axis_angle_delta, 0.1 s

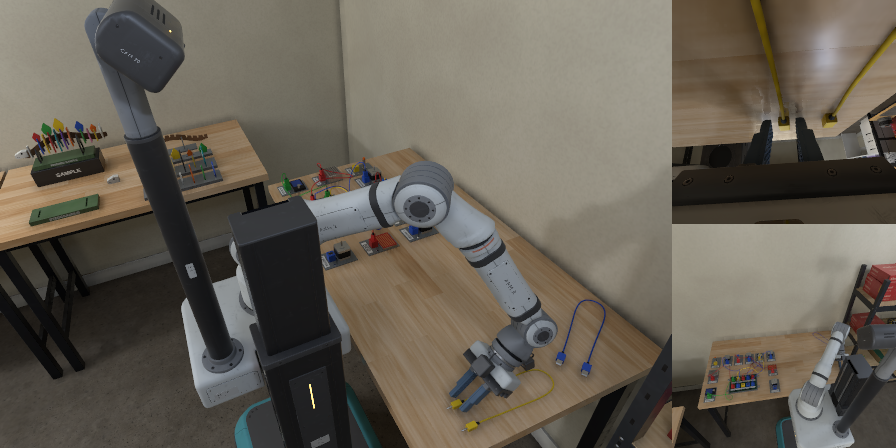R -327 -295 18, 0 71 -71, -100 -1 0, 27. Base. Camera -748 101 910, 76 -27 -60, -38 -92 -7

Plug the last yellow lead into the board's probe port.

position: 0.0 0.0 0.0; rotation: -0.99 -0.06 -0.15 0.1; gripper: 0.0
base: 0.0 0.0 0.0
